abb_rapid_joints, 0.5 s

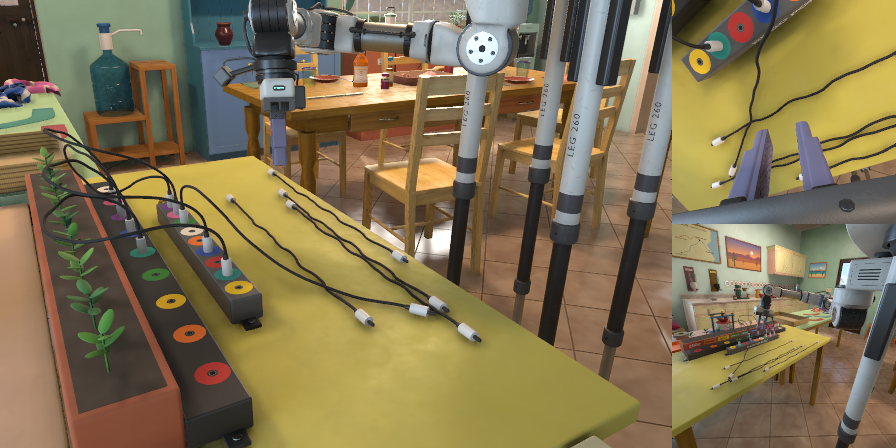R joints 55 92 -82 111 98 -85 75, 720 48 185, 8 21 -97, -32 -92 -23, 23. Torso joints 676. Base. Camera 1079 862 434, -46 -80 -38, -87 49 1
MoveAbsJ [55.1,91.9,-81.6,110.6,97.9,-84.5,75.1], vmax, fine, tool0;
g_MoveTo 22.7;
Set_torso [676.5];
Set_base [0.0,0.0,0.0];

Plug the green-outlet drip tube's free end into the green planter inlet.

MoveAbsJ [42.0,84.4,-83.2,98.8,116.0,-85.1,95.8], vmax, fine, tool0;
